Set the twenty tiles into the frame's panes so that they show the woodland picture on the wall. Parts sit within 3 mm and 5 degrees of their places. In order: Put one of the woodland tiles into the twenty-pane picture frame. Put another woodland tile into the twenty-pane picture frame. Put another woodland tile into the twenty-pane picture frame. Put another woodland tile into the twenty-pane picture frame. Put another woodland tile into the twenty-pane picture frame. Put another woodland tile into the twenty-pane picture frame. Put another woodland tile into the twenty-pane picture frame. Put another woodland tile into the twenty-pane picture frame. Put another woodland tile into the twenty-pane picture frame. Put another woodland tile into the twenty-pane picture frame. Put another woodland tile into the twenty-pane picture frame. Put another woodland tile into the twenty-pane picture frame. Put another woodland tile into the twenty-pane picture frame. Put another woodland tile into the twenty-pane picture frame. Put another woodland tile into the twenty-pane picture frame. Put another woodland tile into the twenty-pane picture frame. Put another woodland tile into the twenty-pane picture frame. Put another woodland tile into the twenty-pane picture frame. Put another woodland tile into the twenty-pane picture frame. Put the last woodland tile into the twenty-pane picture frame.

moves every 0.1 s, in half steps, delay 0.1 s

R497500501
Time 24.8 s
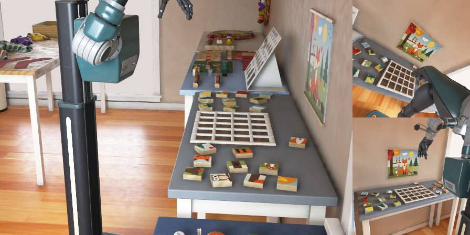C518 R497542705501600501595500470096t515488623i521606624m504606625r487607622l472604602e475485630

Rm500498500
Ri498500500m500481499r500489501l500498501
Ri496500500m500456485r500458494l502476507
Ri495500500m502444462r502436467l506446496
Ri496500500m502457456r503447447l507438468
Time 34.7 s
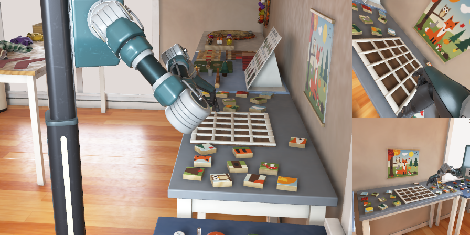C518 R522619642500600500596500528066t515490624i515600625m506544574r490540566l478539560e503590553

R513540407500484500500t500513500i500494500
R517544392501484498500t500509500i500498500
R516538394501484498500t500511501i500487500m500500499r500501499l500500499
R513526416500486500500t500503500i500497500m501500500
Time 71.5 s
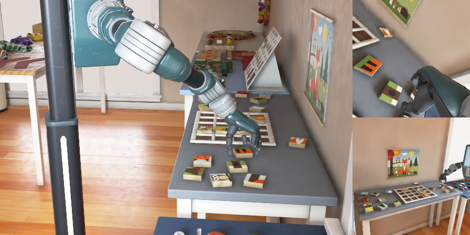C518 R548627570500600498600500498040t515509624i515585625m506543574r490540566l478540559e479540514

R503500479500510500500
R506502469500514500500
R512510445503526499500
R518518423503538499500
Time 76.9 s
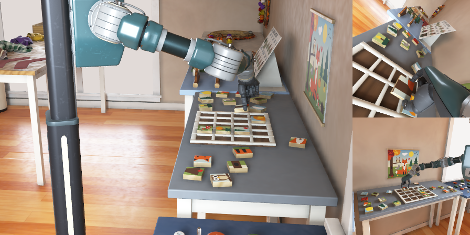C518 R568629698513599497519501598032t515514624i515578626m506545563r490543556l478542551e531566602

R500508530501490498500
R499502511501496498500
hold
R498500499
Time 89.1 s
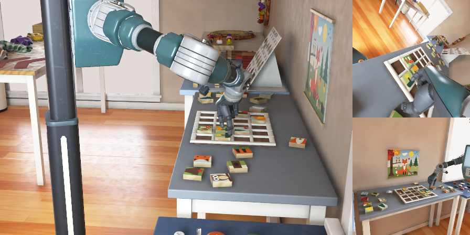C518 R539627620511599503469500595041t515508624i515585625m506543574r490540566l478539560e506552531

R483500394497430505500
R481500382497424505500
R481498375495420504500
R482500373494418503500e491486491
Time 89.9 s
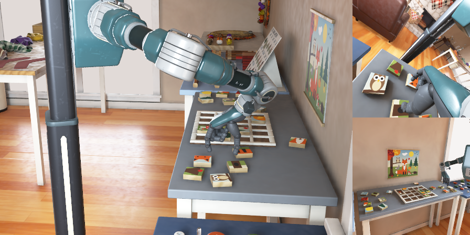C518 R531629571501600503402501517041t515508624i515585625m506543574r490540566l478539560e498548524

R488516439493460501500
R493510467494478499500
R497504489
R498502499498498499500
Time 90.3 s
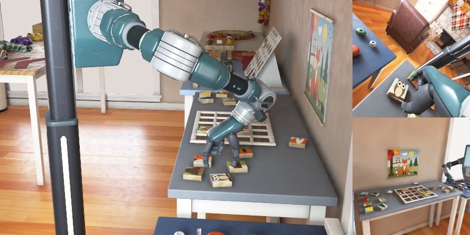C518 R529632560500600500400500493041t515508624i515585625m506543574r490540566l478539560e497548524

hold
hold
hold
R499518502500498500500
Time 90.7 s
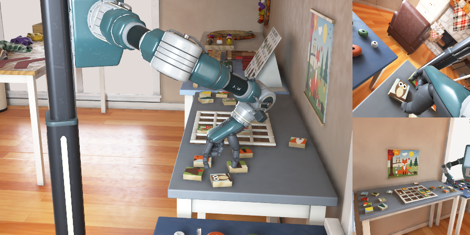C518 R529632560500600500400500493041t515508624i515585625m506543574r490540566l478539560e497548524

R499538502500496500500t500504500i500497500
R496540503500496500500t500506500i500495500
R496528503i500495500
R497514501t500504500i500495500
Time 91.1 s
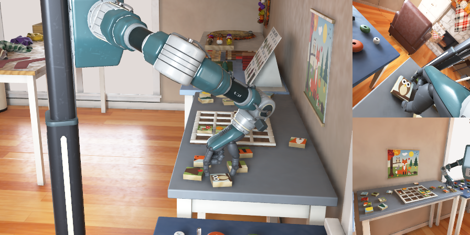C518 R529639560500600500400500490034t515513624i515581625m506543574r490540566l478539560e499551526

Rt500503500i500495500
Rt500499500i500499500
Rt501504500i501495500m500500499r500500499l501500499
Rt501509499i501491499m500500497r500500497l501500497
Rt501510499
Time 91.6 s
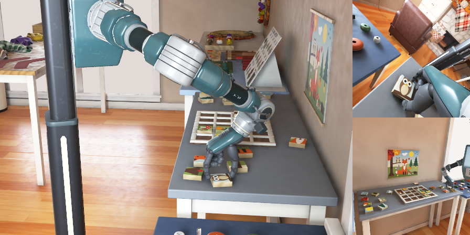C518 R529640560500600500400500490032t515514624i515579625m506543573r490540565l479539559e499551526

R499496502t501511499i501489499m500500497r500500497
R497478501m500500497r500500497l501501497
R498460503500502500500m500500497
R500448516500512500500m500500497r500500497
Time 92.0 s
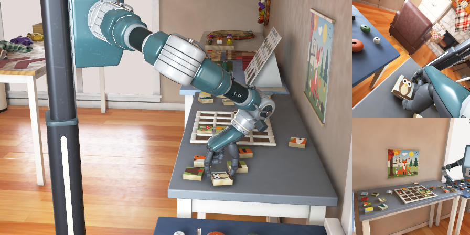C518 R529636560500600500400500491031t515514624i516578625m506543569r490540561l479540555e498550525

R506444535500526500500i500490499m500500497r500500497l500500498
R514456565503548499500
R518472590503568499500m500500497r499501497l500500498e516498512
R522484608503582499500e516498512
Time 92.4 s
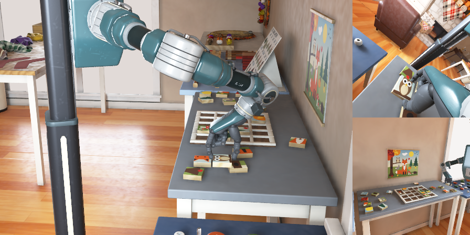C518 R532627572501600501403500524031t515514624i515578625m506543566r490540558l479540553e499548525

R526492618504592497500
R526498622504594497500t500511499m500501498r500501499l500501499
R524498621504594497500
R522498616505588496500
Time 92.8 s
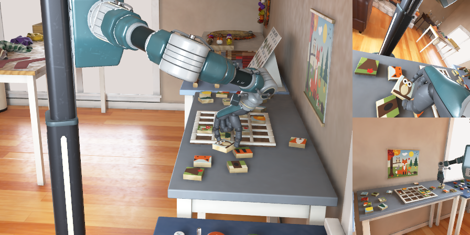C518 R539626597503600501439501579032t515514625i515579625m506544564r490542557l479541552e502550527

R521500606503582495500m500501499r500501499l500501499
R518500595503572495500e516502513
R514500581502562497500e519498515
R514498570502552497500
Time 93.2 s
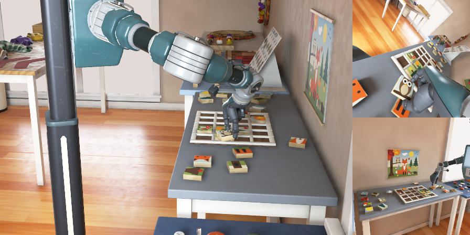C518 R544626617506600500487501599032t515514625i515579625m506545563r490542556l478542551e505550530

R511500563502546497500
R509500558500542496500
R508500555500542496500
R507498557501542498500
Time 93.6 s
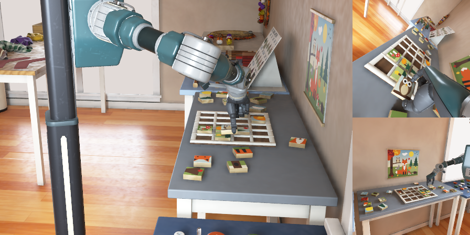C518 R547626629508600498520501598032t515514625i515579625m506545563r490542556l478542551e511552535

R508498559501544498500
R511500566499550497500
R515498575497556496500
R518498590497568496500
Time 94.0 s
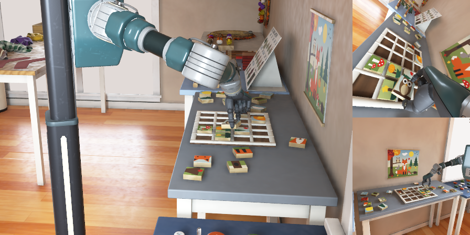C518 R551626644507600494558501582032t515514625i515579625m506545563r490542556l478542551e518560546

R522498604497580496500e549562626
R525502615497588496500e546560659
R527502620496590495500e535552684
R524510617495588497500e514544693
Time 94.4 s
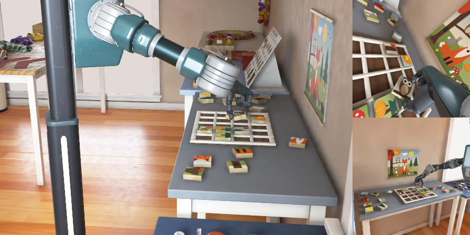C518 R558627668504599489595500532032t515514625i515579625m506545563r490542556l478542551e527572578

R521514606497582498500e495530681
R515516579496564500500
R509512553497544498500
R503508527498524499500
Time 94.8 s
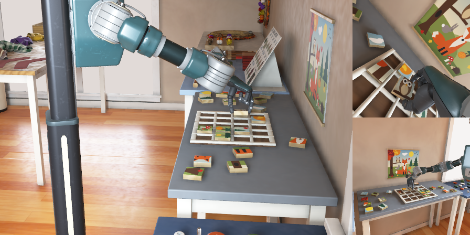C518 R561630683499599486600500493032t515514625i515579625m506545563r490542556l478542551e526577608

hold
R500500500
hold
hold
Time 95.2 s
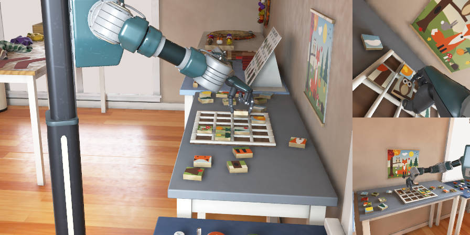C518 R562630684498599486599500489032t515514625i515579625m506545563r490542556l478542551e525577611

hold
R500514500
R501528498
R500530500
R499522502
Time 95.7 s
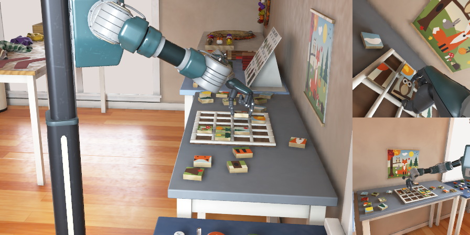C518 R562634683498599486599500489032t515514625i515579625m506545563r490542556l478542551e524579611

R497514505
R496506507t499508499i501492499
R498502508t500503500i500497500
Rt500499500i500501500
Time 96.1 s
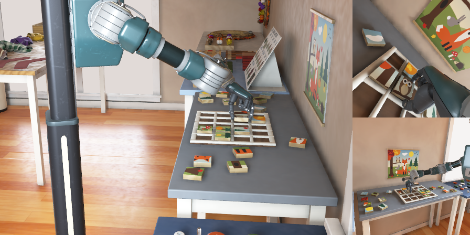C518 R562637684498599486599500489032t514514624i515579625m506545563r490542556l478542551e523580612

R496500503t501499500i500501500
Rt500498500i500502500
Rt500498500i500502500
R497498501t500497500i500503500
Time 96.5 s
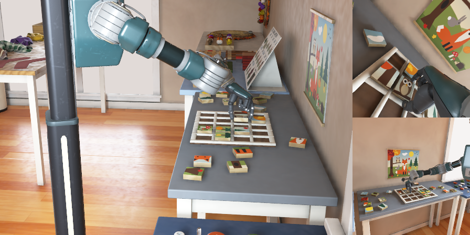C518 R562637685498599486599500489036t514512625i515581626m506545563r490542556l478542551e523580613

R497498501500502500500t500498500m500500501
hold
hold
hold
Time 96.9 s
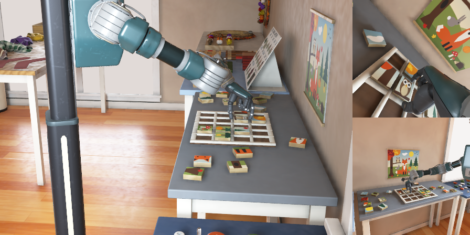C518 R562637685498599486599500488038t514510625i515582626m506545564r490542556l478542551e523580613

hold
hold
R500500500i500502500
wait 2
R498494499t500503500i500499500m500498511r500498510l501497509
R498488499t501504500i501497500m500498510
R497478501t501508499i501492499m500499506r500499506l501499505
R495472502t501508499i501491499m500501498r500501499l500501499
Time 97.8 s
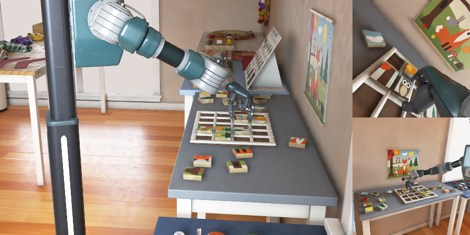C518 R562634685498599486599500488032t515514624i515579625m506543573r490540565l479539559e524579612

R496474500507500499500t500504500i500496500m500501498r500500498l500500499
R498478499514500499500t500495501i500505501m500500501r500500501l500500501
R499486497517500498500t499490501i499511501m500500504r500499503e507498467
R497490496517500498500t500491500r500500502l500500502
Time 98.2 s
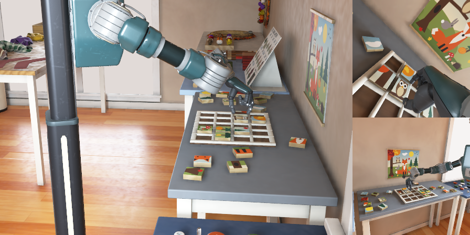C518 R562630685499600495599500488033t515513625i515580626m506544572r490540564l479539558e525579608

R498494499513500498500r500500502
R497498501
hold
hold
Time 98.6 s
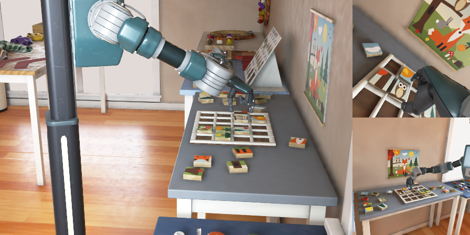C518 R562629685500600500599500488041t515508624i515585626m506544574r490540566l479539559e525579605

B500501500
B502505499
B504512497
B508522496
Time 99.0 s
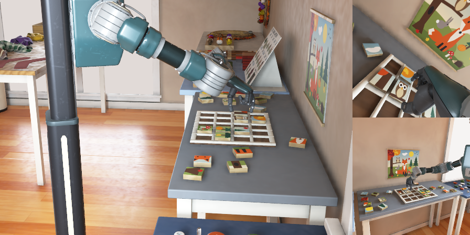C518 R562629686500600500599500488041t515508624i515585626m506544574r490540566l479539559e525579607

B511531495
B514539494
B516546492
B519552491
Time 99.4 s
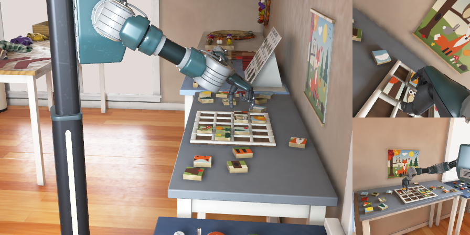C518 R564629700500600500599500486041t515508624i515585626m506544574r490540566l479539559e526579622

B521557490
B522561489
B522564489
B523565489
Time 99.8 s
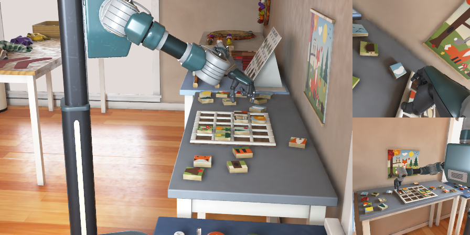C518 R569629723500600500599500483041t515508624i515585626m506544574r490540566l479539559e528579646

B524565489
B524564488
B522562489
B521559490
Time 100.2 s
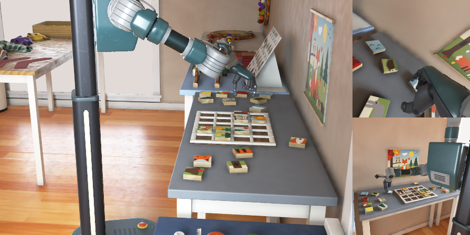C518 R574630748500600500598500480041t515508624i515585626m506544574r490540566l479539559e530579671

B519554491
B517549491
B515542492
B512534494
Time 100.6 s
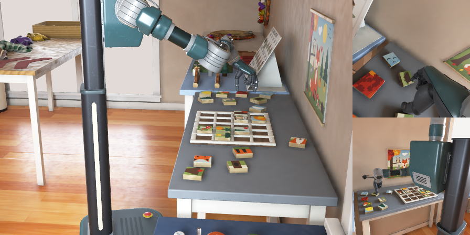C518 R579629767500600500597500477041t515508624i515585626m506544574r490540566l479539559e533579691

B509526496
B506517497
B503508498
hold
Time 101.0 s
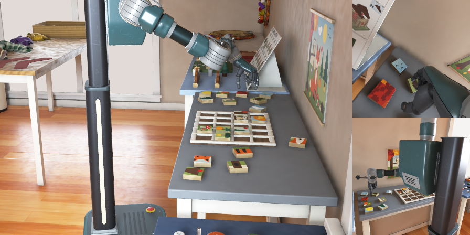C518 R581629774500600500597500476041t515508624i515585626m506544574r490540566l479539559e534579699

hold
hold
hold
hold
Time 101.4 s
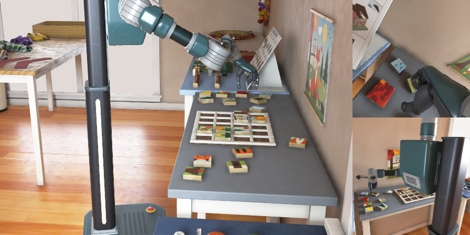C518 R581629773500600500597500476041t515508624i515585626m506544574r490540566l479539559e534579699

R510496506500504500500
R525494509500510500500
R549498518500518500500
R568504526500524500500
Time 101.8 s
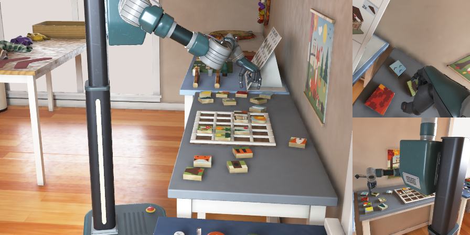C518 R587629775500600500595500469041t515508624i515585626m506544574r490540566l479539559e535578704

R574508528498526499500e501470585
R567512524498524499500e501458585
R550510517499518497500e498462570
R532504509501512498500e496474548
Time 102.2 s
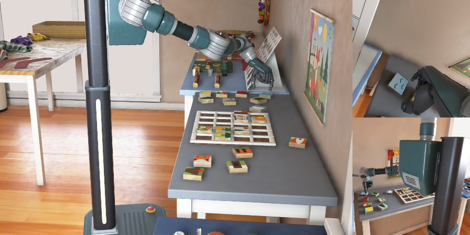C518 R601632779500600500589500454041t515508624i515585626m506544574r490540566l479539559e535571721

R514500503e499484527
R504500500e501490514
R500500500
hold
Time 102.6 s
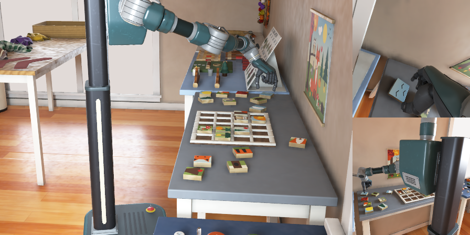C518 R603632780500600500588500452041t515508624i515585626m506544574r490540566l479539559e535568724

hold
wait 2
R497498498
hold
hold
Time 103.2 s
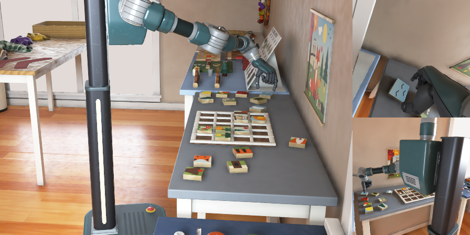C518 R603632780500600500588500452041t515508624i515585626m506544574r490540566l479539559e535568723

hold
R497518501500502500500
R497538501t500504500i500499500
R497540501t500506500i500497500
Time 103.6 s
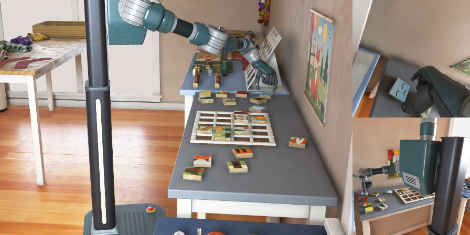C518 R603637780500600500587500451039t515510624i515584626m506544574r490540566l479539559e534570725

R497526501t500506500
R497512501t500504500i500496500
R496504500t500503500i500496500
Rt500503500i500496500
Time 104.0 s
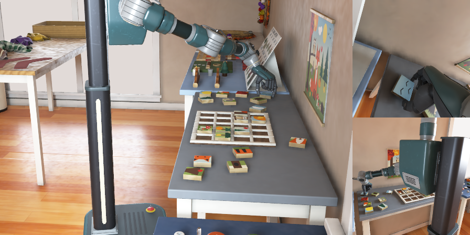C518 R603640780500600500587500451033t515514624i515581626m506544574r490540566l479539559e532572727

Rt500501500i500499500
Rt501505499i501495499m500500499r500500499l500500499
Rt500509499i501490499m500500497r500500497l501500497
R498496499
R498480499t500511499i501489499m500500497r500500497
R497460496498498499500m500500497r500500497l501500497
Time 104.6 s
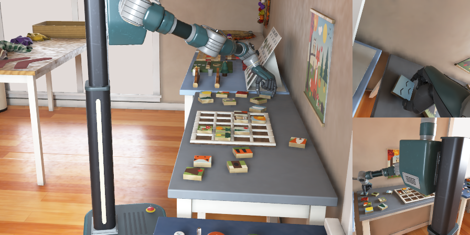C518 R603638780500600500587500451031t515515624i515579625m506544571r490540563l479539557e533571726

R496448486498494499500t501511499m500500497
R494446469500488500500m500500497r500500497
R490456435499476502500m500500497r500500497l500500498e532488390
R486472403497464501500e527490353
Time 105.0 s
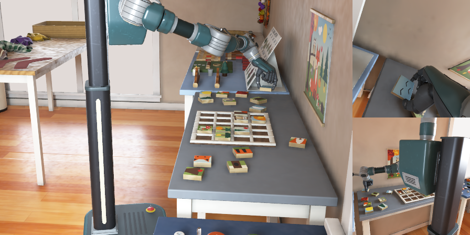C518 R602628773500600499592500460031t515515624i515580625m506544567r491540560l480539554e538569711

R480484379497456501500m500500497r499501497l500501498e512492330
R477492373496450503500e494490327
R476498370496448503500m500500497l500501499e478484334
R476500370497448501500e463478344
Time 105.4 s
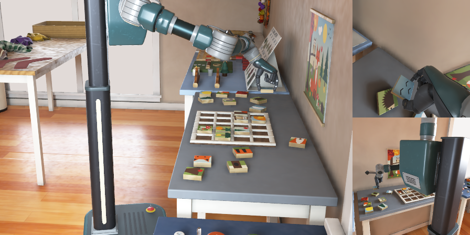C518 R597626743501600496600499498031t515515624i515580625m506544564r490541557l479540552e537566675

R478500371497448501500m500501498r500501499l500501499e449472353
R477500373496450500500e440466366
R478500371496450500500e433460378
R477498373497450501500
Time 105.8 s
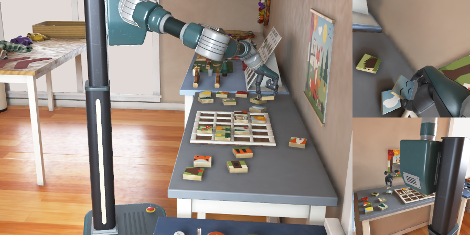C518 R592626715502600494594500535032t515515624i515580625m506545562r490542557l478541551e524559646

R479498378498452499500r500501499l500501500
R481498386497456498500
R484498402497460498500
R486498414498466499500
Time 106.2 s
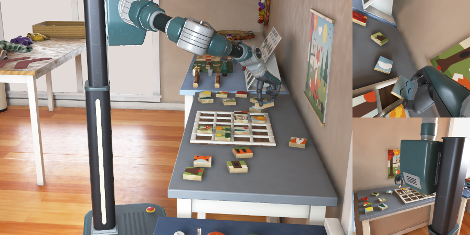C518 R588626694505600493580500560032t515515624i515580625m506545562r490542556l478542551e510551630

R486500423498470499500
R487498429499470497500
R486498430498470499500
R485498428498472499500
